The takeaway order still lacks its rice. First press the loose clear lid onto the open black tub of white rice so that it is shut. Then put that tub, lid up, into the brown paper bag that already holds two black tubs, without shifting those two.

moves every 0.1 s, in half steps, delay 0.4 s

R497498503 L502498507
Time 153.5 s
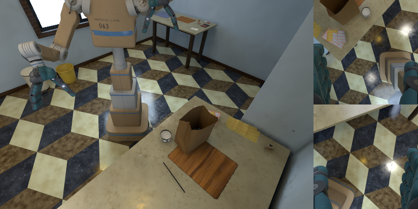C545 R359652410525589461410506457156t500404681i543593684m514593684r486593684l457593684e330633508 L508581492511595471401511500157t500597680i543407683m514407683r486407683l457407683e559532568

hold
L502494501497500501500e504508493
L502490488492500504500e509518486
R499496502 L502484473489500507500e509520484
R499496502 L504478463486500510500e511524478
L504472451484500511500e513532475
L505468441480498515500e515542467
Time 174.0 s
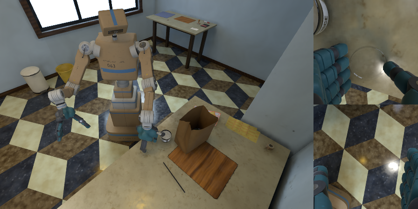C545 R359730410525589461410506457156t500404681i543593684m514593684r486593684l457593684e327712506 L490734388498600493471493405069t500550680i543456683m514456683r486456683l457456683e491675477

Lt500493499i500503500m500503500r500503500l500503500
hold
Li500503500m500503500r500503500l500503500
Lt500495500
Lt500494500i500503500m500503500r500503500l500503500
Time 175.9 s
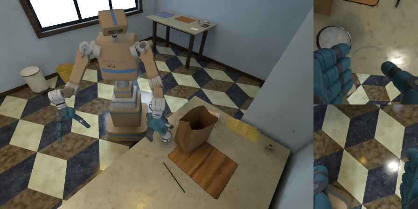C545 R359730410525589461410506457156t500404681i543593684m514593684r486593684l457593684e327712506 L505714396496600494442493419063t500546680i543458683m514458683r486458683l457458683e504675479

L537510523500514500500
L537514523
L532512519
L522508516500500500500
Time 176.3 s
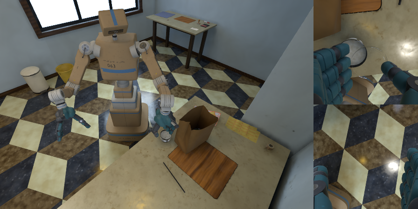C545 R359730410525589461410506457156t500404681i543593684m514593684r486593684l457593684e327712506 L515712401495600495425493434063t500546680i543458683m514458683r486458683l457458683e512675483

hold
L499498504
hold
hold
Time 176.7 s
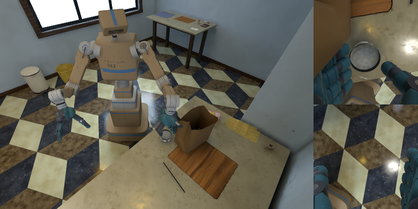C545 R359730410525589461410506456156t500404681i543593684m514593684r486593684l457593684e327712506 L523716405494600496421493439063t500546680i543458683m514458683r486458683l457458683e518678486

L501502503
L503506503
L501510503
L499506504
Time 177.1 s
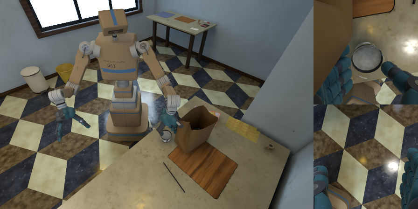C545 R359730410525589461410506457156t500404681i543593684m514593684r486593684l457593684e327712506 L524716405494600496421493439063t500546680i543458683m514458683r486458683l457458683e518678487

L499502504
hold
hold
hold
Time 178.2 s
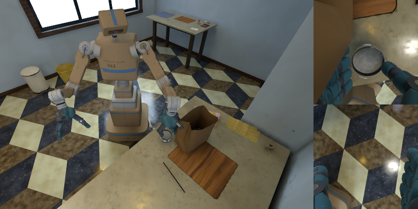C545 R359730410525589461410506457156t500404681i543593684m514593684r486593684l457593684e327712506 L524719405494600496421493439063t500546680i543458683m514458683r486458683l457458683e518679487

L503498503
L503498505501500498500
L499496504
hold
hold
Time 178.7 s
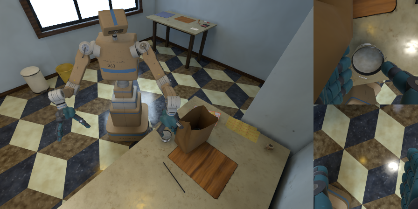C545 R359730410525589461410506457156t500404681i543593684m514593684r486593684l457593684e327712506 L524719405494600496421493439063t500546680i543458683m514458683r486458683l457458683e518679487

hold
hold
L499502504499500502500
L499508504
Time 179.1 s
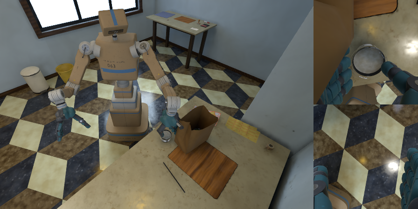C545 R359730410525589461410506457156t500404681i543593684m514593684r486593684l457593684e327712506 L525719405495600496421494439063t500546680i543458683m514458683r486458683l457458683e518679487

L499510504
L499510504
L499512504
L501514504
L501514504
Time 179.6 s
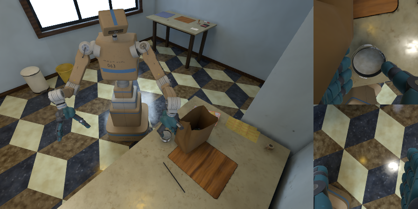C545 R359730410525589461410506457156t500404681i543593684m514593684r486593684l457593684e327712506 L525720405494600496421493439063t500546680i543458683m514458683r486458683l457458683e518680487

L501516504503498499500
hold
L498518506
hold
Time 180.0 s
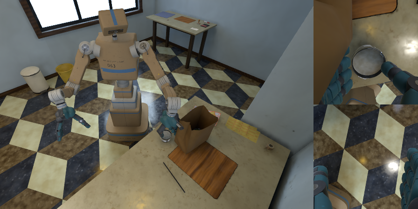C545 R359730411525589461410506457156t500404681i543593684m514593684r486593684l457593684e327712506 L524721405494600495421492440063t500546680i543458683m514458683r486458683l457458683e518680488

L501512504
hold
hold
hold
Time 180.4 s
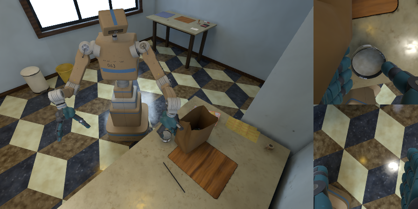C545 R359730410525589461410506457156t500404681i543593684m514593684r486593684l457593684e327712506 L524722405494600495421492439063t500547680i543458683m514458683r486458683l457458683e518680488

L501498504t500486499i500505500m500505500r500506500l500505500
Lr500505500
L501498504t500494499i500499500m500499500r500499500l500499500
L500498506t500508501i500488501m500488501r500488501l500488501
L499498504t500518500i500480500m500484501r500484501l500480500
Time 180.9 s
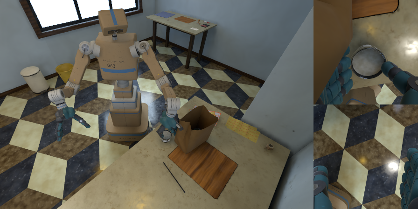C545 R359730410525589461410506457156t500404681i543593684m514593684r486593684l457593684e327712506 L524722405494600496421493439063t500547680i543458683m514458683r486458683l457458683e518680487

Lt500521500i500482500m500481500r500481500l500482500
L496496501t500521499m500488499r500488499
L493494502t500516499
L493494502t500505500
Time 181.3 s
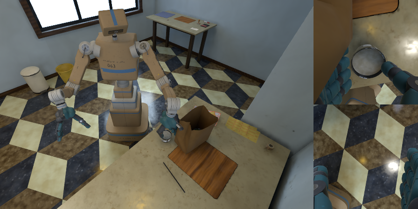C545 R359730410525589461410506457156t500404681i543593684m514593684r486593684l457593684e327712506 L524722405494600496421493439070t500548680i543452684m514452684r486452684l457452684e518680487

L494494500t500499500m500499500r500499500
L494496500
L494496500
L495498503495500496500
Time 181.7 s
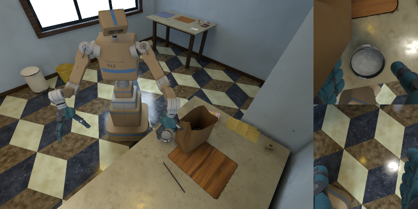C545 R359730410525589461410506457156t500404681i543593684m514593684r486593684l457593684e327712506 L524722405494600496421493439105t500569680i543438683m514438683r486438683l457438683e518680487

L497500503490500492500
L498502508487498489500
L498504508482496486500
L496506505478496482500
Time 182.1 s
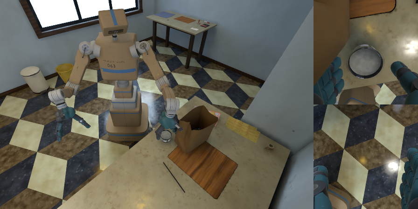C545 R359730410525589461410506457156t500404681i543593684m514593684r486593684l457593684e327712506 L523722404494600496421493439104t500567680i543437683m514437683r486437683l457437683e517680487

L496508505478496482500
L497512503483494486500
L499518504488492492500
L499520504492492498500
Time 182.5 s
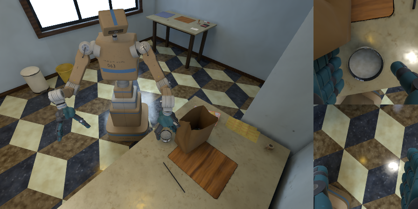C545 R359730410525589461410506456156t500404681i543593684m514593684r486593684l457593684e327712506 L523723404504599484421493438104t500567680i543437683m514437683r486437683l457437683e518688492

L499520504496492501500
L499510504
hold
L499496502498500499500
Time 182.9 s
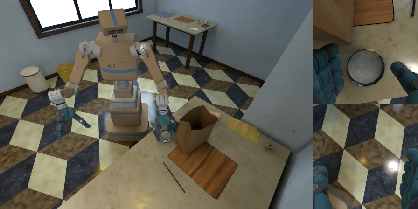C545 R359730410525589461410506457156t500404681i543593684m514593684r486593684l457593684e327712506 L522727404514595473424493435104t500567680i543437683m514437683r486437683l457437683e518697498

Lt500497500i500503500m500503500r500503500l500503500
Lt500491500i500508500m500508500r500508500l500508500
Lt500487500i500512500m500512500r500512500l500512500
Lt500487500i500512500m500512500r500512500l500512500
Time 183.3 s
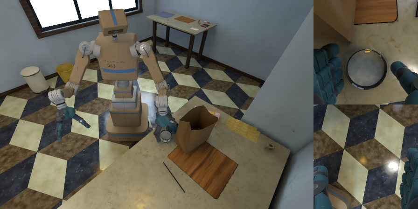C545 R359730410525589461410506457156t500404681i543593684m514593684r486593684l457593684e327712506 L522729404514595472426492434104t500567680i543437683m514437683r486437683l457437683e517700499

Lt500488500i500512500m500512500r500512500l500512500
Lt500499500i500499500m500499500r500499500l500499500
Lt500498500i500499500m500498500r500499500l500499500
Lt500492500i500500499m500500499r500500499l500500499
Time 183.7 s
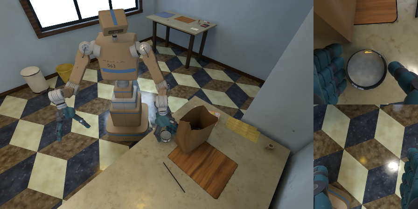C545 R359730410525589461410506457156t500404681i543593684m514593684r486593684l457593684e327712506 L522729404515595472426492434087t500559680i543446684m514446684r486446684l457446684e517700500

Lt500487499i500504500m500504500r500504500l500504500
hold
Lt500486499i500508500m500508500r500507500l500507500
Lm500509499r500508499l500508499
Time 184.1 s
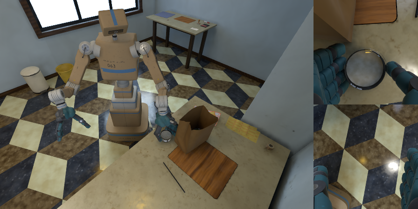C545 R359730410525589461410506457156t500404681i543593684m514593684r486593684l457593684e327712506 L522729404515595472426492434080t500555680i543449684m514449684r486449684l457449684e517700500

Lt500487498r500508499
hold
hold
R499492502 L499490502
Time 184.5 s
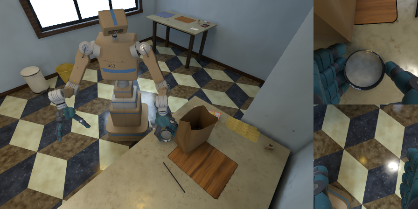C545 R359730410525589461410506457156t500404681i543593684m514593684r486593684l457593684e327712506 L522729404515595472426492434074t500551680i543451684m514451684r486451684l457451684e517700500

R499480502e506482496 L499478502e492478493
R499464502e508466496 L499462502e492462493
R499450502e508454494 L499448504e490450492
R499446504e507450492 L499442504e490446491
R499448502e508452494 L499446502e490448492
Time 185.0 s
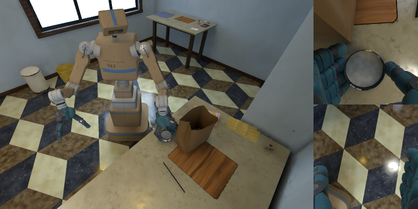C545 R359730410525589461410506457156t500404681i543593684m514593684r486593684l457593684e327712506 L522729404515595472426492434074t500551680i543452683m514452683r486452683l457452683e517700500

R497454501e508454496 L499452502e490450492
R499458502e509456497 L499458504e489454494
R499460502e509458499 L499456504e489454494
R499460504e509458499 L499458504e489454494
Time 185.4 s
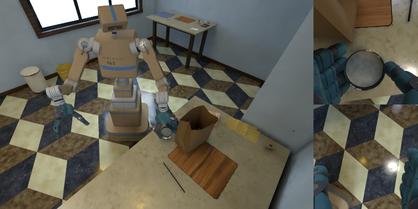C545 R359720410525589461410506456156t500404681i543593684m514593684r486593684l457593684e327704506 L522719404515595472426492434074t500551680i543452683m514452683r486452683l457452683e517691499

R499458504e508456496 L499456502e489452494
R499456502e508454494 L499454502e490450492
R499462502e509458497 L499460504e489454494
R499476502e511466499 L499476504e489464496
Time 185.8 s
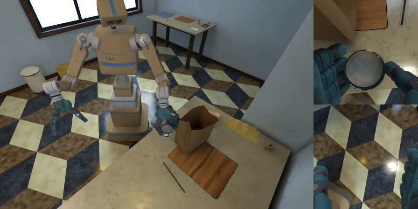C545 R359712410525589461410506457156t500404681i543593684m514593684r486593684l457593684e328695506 L522711404515595472426492434074t500551680i543452683m514452683r486452683l457452683e516682500

hold
hold
hold
hold
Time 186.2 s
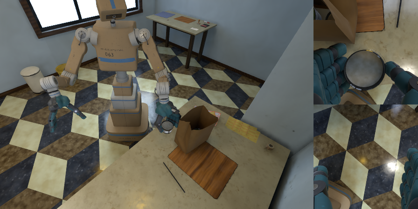C545 R359703410525589461410506457156t500404681i543593684m514593684r486593684l457593684e328686507 L522702404515595472426492434074t500551680i543452683m514452683r486452683l457452683e516673500

R499494504
hold
hold
hold
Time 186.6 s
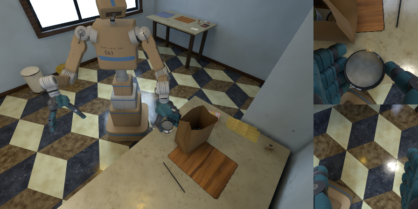C545 R359703410525589461410506457156t500404681i543593684m514593684r486593684l457593684e329684508 L522702404515595472426492434074t500551680i543452683m514452683r486452683l457452683e515671501

L492476504498502499500
L485454506494502498500
L480428510490504497500
L477412511489506496500
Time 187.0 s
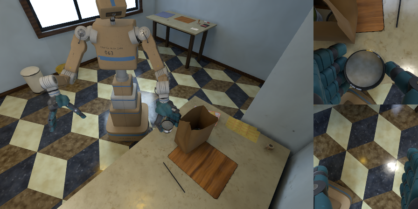C545 R359702410525589461410506457156t500404681i543593684m514593684r486593684l457593684e329684508 L522702404515595472426492434074t500551680i543452683m514452683r486452683l457452683e515671501

L478400510486506498500
L483396507488506498500
L492394506490506497500
L506394502492506498500
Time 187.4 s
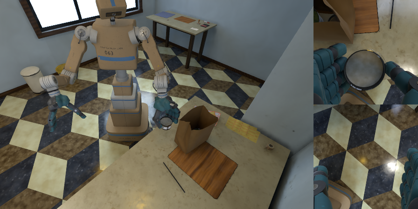C545 R359702410525589461410506457156t500404681i543593684m514593684r486593684l457593684e329684508 L519691406515593467424490436074t500551680i543452683m514452683r486452683l457452683e516671501

L534408500494504498500
L563428500499504497500
L589460500503504499500
L602482498
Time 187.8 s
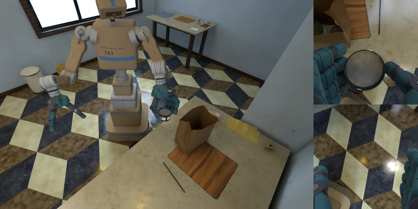C545 R359702410525589461410506457156t500404681i543593684m514593684r486593684l457593684e329684508 L517670407516589458421486440074t500551680i543452683m514452683r486452683l457452683e519665498

L604496498504502501500
L602496498504502499500
L602496498504502499500
L599496499503502499500
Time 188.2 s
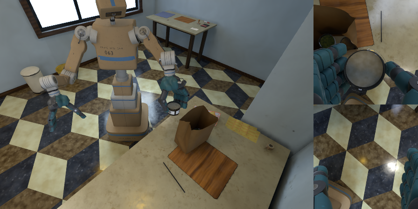C545 R359702410525589461410506457156t500404681i543593684m514593684r486593684l457593684e329684508 L531658406516589458419487443074t500551680i543452683m514452683r486452683l457452683e528653497

L595496500503502497500
L584496500
L563498502501500498500
L541498503501500498500
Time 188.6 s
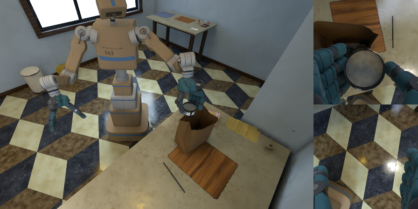C545 R359702410525589461410506457156t500404681i543593684m514593684r486593684l457593684e329684508 L554658405514591461418488444074t500551680i543452683m514452683r486452683l457452683e537644501

L518494502
hold
hold
hold
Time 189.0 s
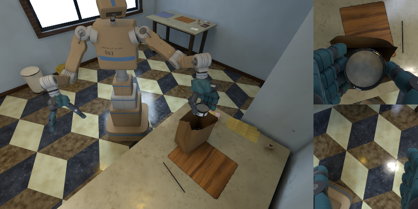C545 R359702410525589461410506457156t500404681i543593684m514593684r486593684l457593684e329684508 L571659404513592463417489445074t500551680i543452683m514452683r486452683l457452683e540636501

hold
L496522501502500501500
L494548498
L493568496504500501500
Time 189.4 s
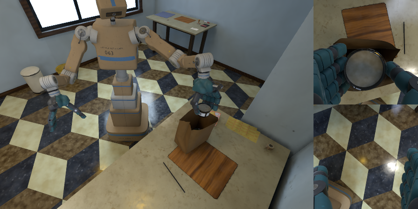C545 R359702410525589461410506457156t500404681i543593684m514593684r486593684l457593684e328684508 L572659404514592463417490445074t500551680i543452683m514452683r486452683l457452683e540635501

L493570496504498501500
L490574497504500501500
L492574499502500501500
L491574501502500501500
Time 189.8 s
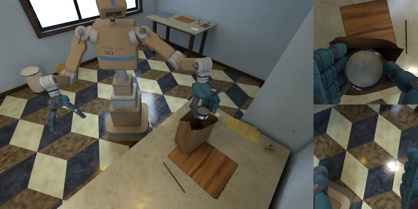C545 R359702410525589461410506457156t500404681i543593684m514593684r486593684l457593684e329684508 L572666403514592464417491445074t500551680i543452683m514452683r486452683l457452683e539637500

L493574502504500501500
L491576501503500503500
L491572501
L491562503502498501500
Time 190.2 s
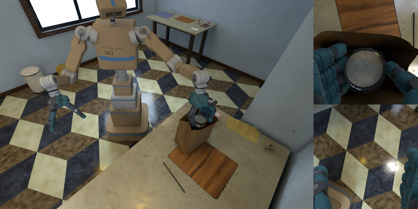C545 R359702410525589461410506457156t500404681i543593684m514593684r486593684l457593684e329684508 L571683402512594467417491444074t500551680i543452683m514452683r486452683l457452683e536644500

L494548504
L493536502
L494532504
L494528504500500500500
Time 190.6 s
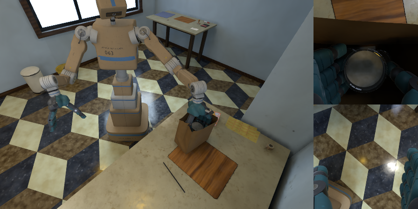C545 R359702410525589461410506457156t500404681i543593684m514593684r486593684l457593684e328684508 L570701401511595469418491444074t500551680i543452683m514452683r486452683l457452683e533649499

L494524504
L492512504
hold
hold
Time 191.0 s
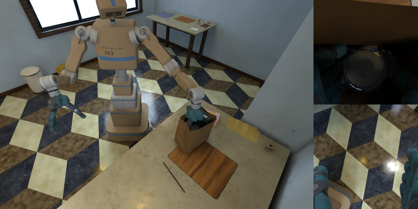C545 R359702410525589461410506457156t500404681i543593684m514593684r486593684l457593684e328684508 L569710400511595470418492444074t500551680i543452683m514452683r486452683l457452683e531651498

hold
hold
hold
hold
hold
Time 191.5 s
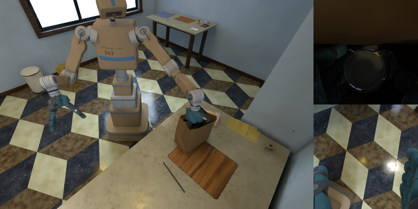C545 R359702410525589461410506457156t500404681i543593684m514593684r486593684l457593684e329684508 L569713400510595470418491444074t500551680i543452683m514452683r486452683l457452683e529652498

L496492507
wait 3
L496496505
L496498505
L496502505
L496502505
L496502507
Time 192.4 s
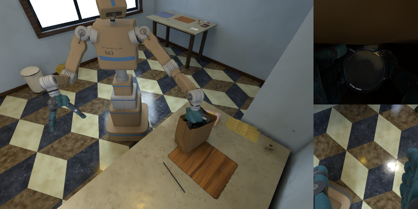C545 R359702410525589461410506457156t500404681i543593684m514593684r486593684l457593684e329684508 L569713400510595470418491444074t500551680i543452683m514452683r486452683l457452683e530652498

L496502507
L496504507
L496494507
hold
